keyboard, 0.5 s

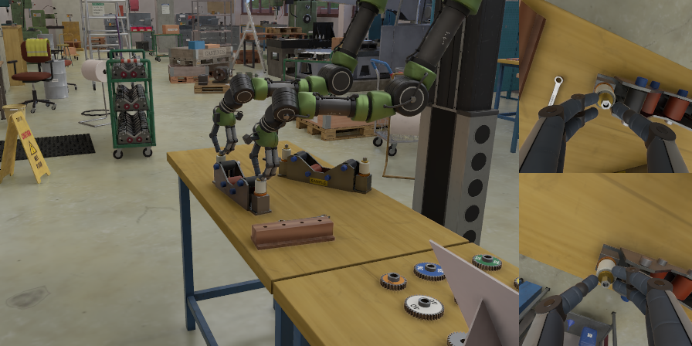R -133 470 1754, -9 100 -2, 77 5 -63, 19, tips 0 -19 146, 12 17 146, -12 17 147. L 7 470 1476, -10 100 1, -61 -6 79, 19, tips 0 19 145, 12 -18 147, -12 -17 147. Base. Camera 595, 0 30 95, 100 0 0

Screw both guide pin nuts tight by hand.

R> a1 i1 q6 x17 thumb 0 10 0 index 0 -9 0 middle 0 -9 0 L> f1 w1 i1 q6 x18 thumb 0 -8 0 index 0 10 0 middle 0 11 0
